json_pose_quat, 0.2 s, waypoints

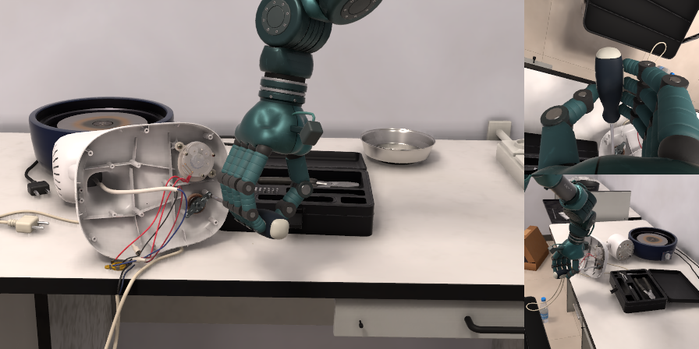R 411 393 115, -22 14 -96, -38 90 22, 24, tips 0 -23 145, 35 19 146, 12 19 146, -12 18 146, -35 16 146. Camera -571 403 510, 94 -1 -33, 0 -100 2
{"arm": {"position": [0.411, 0.393, 0.115], "rotation": [0.096, 0.204, -0.970, -0.093], "gripper": 0.024, "thumb": [0.000, -0.023, 0.145], "index": [0.035, 0.019, 0.146], "middle": [0.012, 0.019, 0.146], "ring": [-0.012, 0.018, 0.146], "little": [-0.035, 0.016, 0.146]}}

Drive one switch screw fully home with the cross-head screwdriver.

{"arm": {"position": [0.407, 0.392, 0.116], "rotation": [0.097, 0.206, -0.969, -0.093], "gripper": 0.009, "thumb": [0.000, 0.004, 0.133], "index": [0.035, 0.006, 0.142], "middle": [0.012, 0.006, 0.142], "ring": [-0.012, 0.008, 0.143], "little": [-0.035, 0.006, 0.143]}}
